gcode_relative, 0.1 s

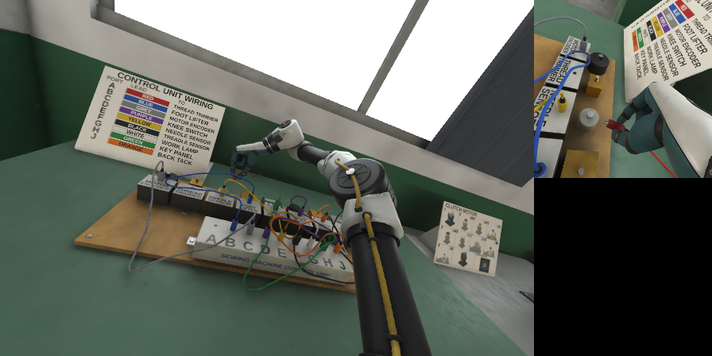R 637 -492 100, -6 20 -98, 90 43 4, 2, tips 15 35 125, 16 58 126, 7 45 64, -10 43 57, -22 42 51. Base. Head -52 10. Camera 268 -78 371, 48 -78 -41, -72 -61 33

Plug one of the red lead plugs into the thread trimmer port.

G91 G1 X-1.4 Y3.2 Z12.0 A0.0 B0.0 C0.2 S0.0
